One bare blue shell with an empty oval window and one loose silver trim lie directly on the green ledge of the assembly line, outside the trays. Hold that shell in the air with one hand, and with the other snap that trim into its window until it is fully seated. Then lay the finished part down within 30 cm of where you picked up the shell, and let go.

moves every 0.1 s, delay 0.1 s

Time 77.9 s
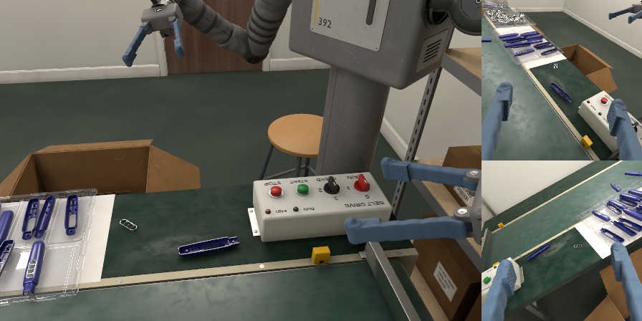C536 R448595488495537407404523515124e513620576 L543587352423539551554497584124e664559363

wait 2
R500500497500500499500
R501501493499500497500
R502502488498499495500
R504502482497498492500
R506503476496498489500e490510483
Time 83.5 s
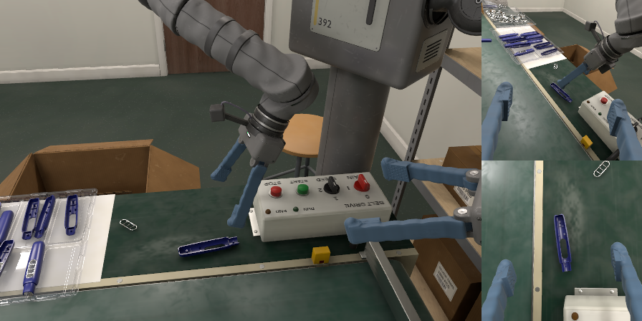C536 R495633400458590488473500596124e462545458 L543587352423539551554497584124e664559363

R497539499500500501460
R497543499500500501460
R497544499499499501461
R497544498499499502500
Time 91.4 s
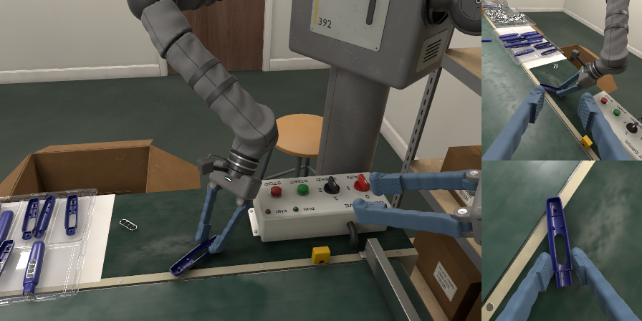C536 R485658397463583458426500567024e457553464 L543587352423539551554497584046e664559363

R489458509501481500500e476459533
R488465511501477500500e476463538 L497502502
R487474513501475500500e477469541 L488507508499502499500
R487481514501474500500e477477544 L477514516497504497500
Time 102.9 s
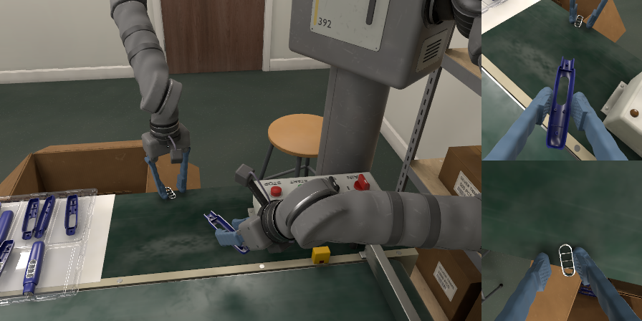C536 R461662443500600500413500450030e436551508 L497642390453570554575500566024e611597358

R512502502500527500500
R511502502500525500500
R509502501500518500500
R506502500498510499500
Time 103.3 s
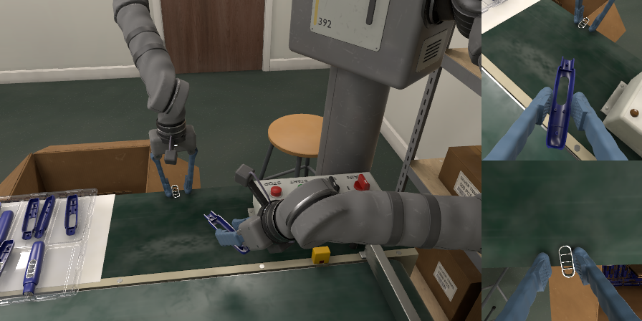C536 R464662444500600500403500476029e436553510 L497642390453570554575500566024e611597358

R501501499492505498500
R498500500485502497500
R497500500480501497500
R496499501478500497500
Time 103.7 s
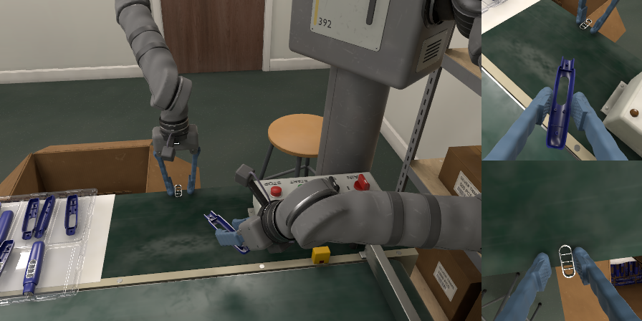C536 R466662444501600494401500485030e436555514 L497642390453570554575500566024e611597358

R496499501477500497500
R495499501476500496500e506511558
R495498500476500496500e509512556
R496498500476500496500e511512553
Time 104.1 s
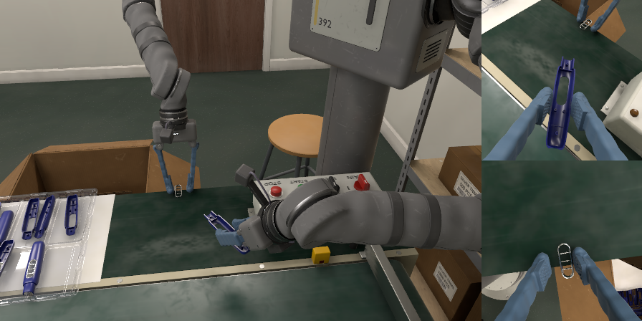C536 R465662445504596471401500485030e436559532 L497642390452570554575500566024e611597358

R497498500476500497500
R497498501476500497500
R498499501477500497500
R498498501477500497500
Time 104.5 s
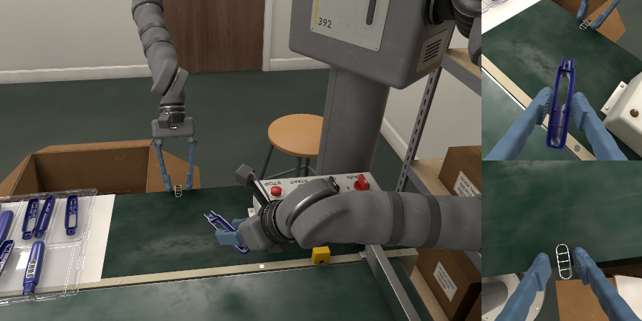C536 R464661445508585448401500486030e440563548 L497642390452570554575500566024e611597358

R498499501476500497500
R498499501477500497500
R498500501479500497500
R498501501482500497500
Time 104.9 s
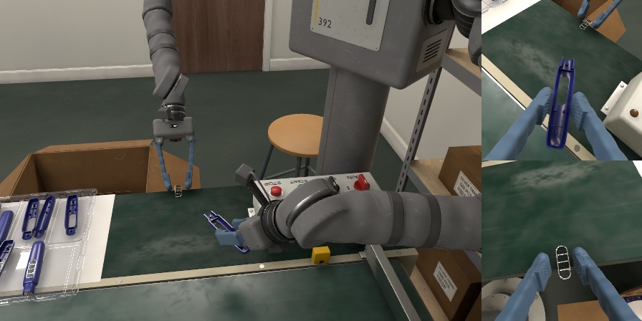C536 R464661445511569428401500486030e446569560 L497642390452570554575500566024e611597358

R498501501
hold
R498501500498500500500
hold
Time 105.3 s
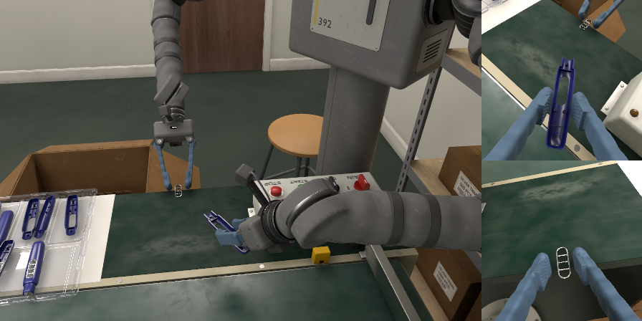C536 R464660445513556418401501485030e451575566 L497642390452570554575500566024e611597358

hold
hold
R499501500501500500482
hold
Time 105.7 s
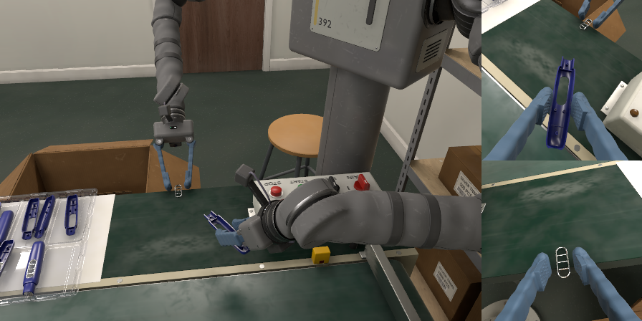C536 R464661446513556418401500485030e451575567 L497642390453570554575500566024e611597358

R499501499
hold
hold
hold
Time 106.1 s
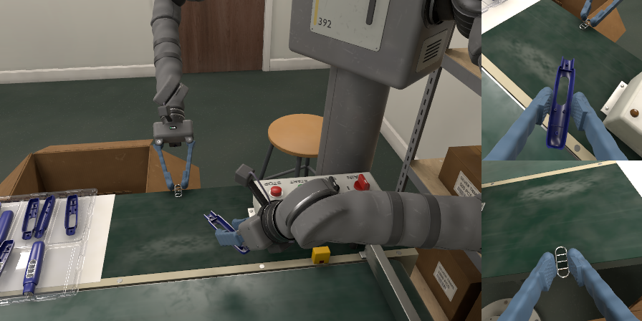C536 R464661445513556418401501485016e450575566 L497642390453570554575500566024e611597358

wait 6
R500499500 L499500501
R500493500 L494501504500501500500
R500486499501499501500 L489501508500502500500
R500476497503498501500 L483501512500503500500
R500469494505497502500e485466490 L479501514500504500500
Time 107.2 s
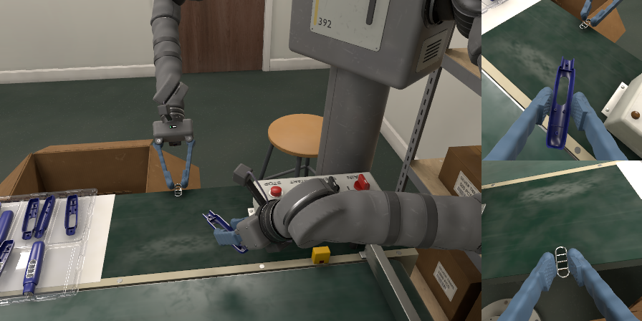C536 R464659445513556418401501485016e450574566 L495643391453570554576500565024e610597359

R500465493506496502500e483459487 L477501516500504500500
R501464491507494502500e482456482 L476501517500504500500
R502463488509492502500e481453476 L475501518500504500500
R502463485510491503500e482454472 L475501519500504500500
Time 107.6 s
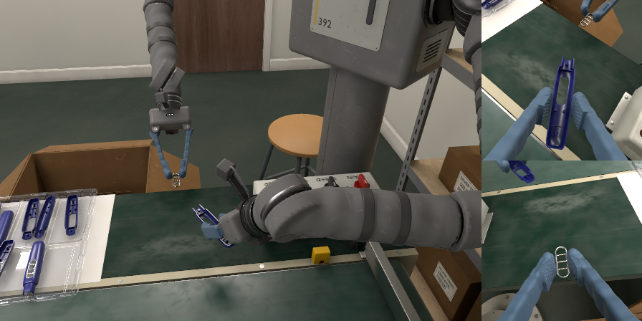C536 R463649443514561422402499482016e446563563 L489643395455570556578500562024e601598360

R502462481512490503500e484458470 L473500520500504500500
R502459474513487504500e484463463 L469499524500505500500
R504457465515484504500e484465451 L466498527500505500500
R506460455515480505500e483466435 L467497527500505500500
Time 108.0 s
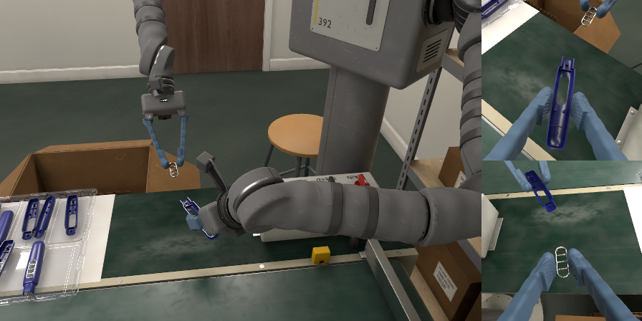C536 R463638438519569430404498473016e441550555 L481643401458569559581500558024e592598362

R509468448514479505500 L474498523
R511483448512481504500 L483498514
R512498452508485503500
R511511463505490502500
